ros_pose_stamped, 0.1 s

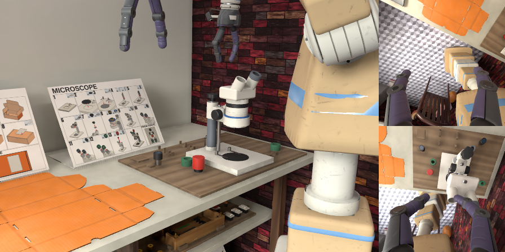R 346 -269 381, 6 -2 -100, -38 -93 0, 49, tips 0 -33 146, 0 33 147. L 350 291 438, 0 0 -100, 0 -100 0, 126, tips 0 75 146, 0 -74 147. Base. Camera 47 904 452, 33 -91 -24, -94 -34 1
right_pose: {position: {x: 0.3461, y: -0.2690, z: 0.3806}, orientation: {x: 0.981, y: -0.191, z: 0.034, w: 0.005}}
right_gripper: {position: 0.0493}
right_thumb: {thumb_x: 0.0000, thumb_y: -0.0333, thumb_z: 0.1459}
right_index: {index_x: 0.0000, index_y: 0.0326, index_z: 0.1467}
left_pose: {position: {x: 0.3504, y: 0.2914, z: 0.4378}, orientation: {x: -1.000, y: 0.000, z: 0.001, w: 0.000}}
left_gripper: {position: 0.1261}
left_thumb: {thumb_x: 0.0000, thumb_y: 0.0746, thumb_z: 0.1460}
left_index: {index_x: 0.0000, index_y: -0.0741, index_z: 0.1465}
base: {forward: 0.0000, left: 0.0000, turn_left: 0.000}

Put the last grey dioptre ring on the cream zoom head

right_pose: {position: {x: 0.3579, y: -0.2962, z: 0.3625}, orientation: {x: 0.959, y: -0.281, z: 0.035, w: -0.023}}
right_gripper: {position: 0.0526}
right_thumb: {thumb_x: 0.0000, thumb_y: -0.0349, thumb_z: 0.1460}
right_index: {index_x: 0.0000, index_y: 0.0343, index_z: 0.1467}
left_pose: {position: {x: 0.3506, y: 0.2916, z: 0.4377}, orientation: {x: -1.000, y: 0.000, z: 0.001, w: 0.000}}
base: {forward: 0.0001, left: 0.0001, turn_left: 0.000}
